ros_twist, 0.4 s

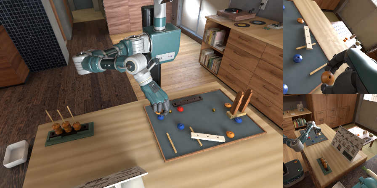R 536 -205 953, 2 1 -100, 89 46 2, 28, tips 15 25 125, 24 68 126, 7 68 125, -10 40 66, -22 39 60. Base. Camera 980 -398 1444, -74 20 -64, 30 95 -6

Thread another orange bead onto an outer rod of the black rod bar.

twist: {linear: {x: -0.082, y: -0.219, z: 0.053}, angular: {x: 0.00, y: -0.01, z: -0.33}}
gripper: {position: 0.013}
thumb: {thumb_x: 0.000, thumb_y: 0.002, thumb_z: 0.000}
index: {index_x: 0.000, index_y: 0.000, index_z: 0.000}
middle: {middle_x: -0.002, middle_y: 0.001, middle_z: -0.001}
ring: {ring_x: 0.000, ring_y: 0.000, ring_z: 0.000}
little: {little_x: 0.000, little_y: 0.000, little_z: 0.000}
cmd_vel: {linear: {x: 0.000, y: 0.000}, angular: {z: 0.000}}
